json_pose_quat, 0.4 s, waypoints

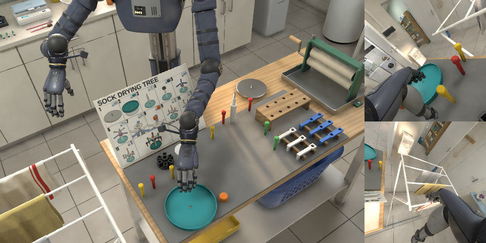R 546 -241 1128, 0 0 -100, 100 0 0, 96, tips 15 -12 123, 21 106 124, 4 106 125, -13 107 122, -28 104 102. L 695 223 918, 21 1 -98, -98 -5 -21, 88, tips 15 5 124, 21 -98 125, 3 -99 125, -12 -99 121, -27 -97 106. Base. Camera 1439 382 1984, -69 -14 -71, -15 99 -5
{"right": {"position": [0.546, -0.241, 1.128], "rotation": [0.000, -0.707, -0.707, 0.000], "gripper": 0.096, "thumb": [0.015, -0.012, 0.123], "index": [0.021, 0.106, 0.124], "middle": [0.004, 0.106, 0.125], "ring": [-0.013, 0.107, 0.122], "little": [-0.028, 0.104, 0.102]}, "left": {"position": [0.695, 0.223, 0.918], "rotation": [0.078, -0.721, 0.684, -0.072], "gripper": 0.088, "thumb": [0.015, 0.005, 0.124], "index": [0.021, -0.098, 0.125], "middle": [0.003, -0.099, 0.125], "ring": [-0.012, -0.099, 0.121], "little": [-0.027, -0.097, 0.106]}, "base": [0.000, 0.000, 0.000]}

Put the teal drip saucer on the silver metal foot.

{"right": {"position": [0.546, -0.240, 1.129]}, "left": {"position": [0.690, 0.233, 0.922], "rotation": [0.079, -0.763, 0.639, -0.065], "gripper": 0.063, "thumb": [0.015, -0.008, 0.124], "index": [0.021, -0.085, 0.125], "middle": [0.004, -0.085, 0.125], "ring": [-0.012, -0.085, 0.121], "little": [-0.027, -0.084, 0.109]}}
